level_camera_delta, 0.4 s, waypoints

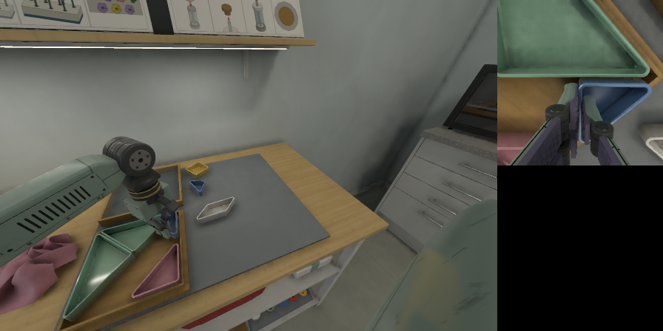R -240 419 289, 0 100 0, 41 0 91, 3. Base. Camera 473, 0 56 83, 100 0 0

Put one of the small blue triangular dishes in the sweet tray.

R500510500500500500497 B500500500
